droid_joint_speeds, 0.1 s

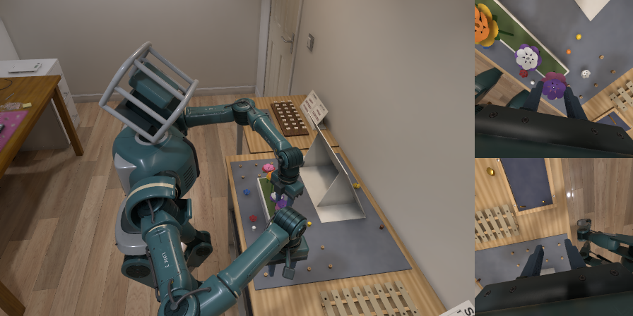R joints 112 80 -97 115 -80 102 -57, 369 -380 220, 0 0 -100, -100 -3 0, 42. L joints 100 -5 -94 69 -79 89 -76, 454 -103 177, 0 0 -100, 50 -86 0, 41. Torso joints 383. Base. Camera 174 -807 1000, 12 76 -64, 99 -14 2

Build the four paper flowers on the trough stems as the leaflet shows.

[0.00, 0.00, 0.00, 0.00, 0.00, 0.00, 0.00, 0.62, -0.04, 0.00, -0.03, 0.00, -0.03, -0.04, -0.01, 0.65, 0.000, 0.000, 0.000, 0.00]
